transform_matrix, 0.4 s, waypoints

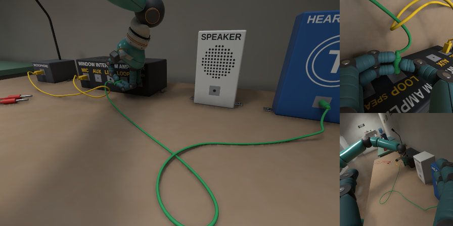R 481 -215 343, 19 98 -7, 94 -20 -29, 126, tips 0 -75 146, 12 74 147, -12 74 147. L 603 389 40, 6 56 -83, 2 83 56, 4, tips 0 12 129, 12 -10 130, -12 -10 131. Base. Head 23 24. Camera 186 36 171, 84 35 -41, 39 -92 0
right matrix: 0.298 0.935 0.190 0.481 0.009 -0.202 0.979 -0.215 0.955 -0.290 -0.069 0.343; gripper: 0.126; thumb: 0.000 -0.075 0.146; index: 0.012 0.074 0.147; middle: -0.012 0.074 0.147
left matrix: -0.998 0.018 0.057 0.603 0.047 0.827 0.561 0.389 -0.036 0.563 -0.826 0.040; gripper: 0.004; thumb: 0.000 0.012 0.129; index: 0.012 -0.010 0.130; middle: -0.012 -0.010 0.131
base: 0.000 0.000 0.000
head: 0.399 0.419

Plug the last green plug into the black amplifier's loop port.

right matrix: 0.299 0.935 0.190 0.482 0.009 -0.202 0.979 -0.215 0.954 -0.291 -0.069 0.343
left matrix: -0.998 0.019 0.056 0.608 0.047 0.827 0.561 0.389 -0.036 0.562 -0.826 0.040; gripper: 0.000; thumb: 0.000 -0.009 0.113; index: 0.012 0.011 0.115; middle: -0.012 0.010 0.117
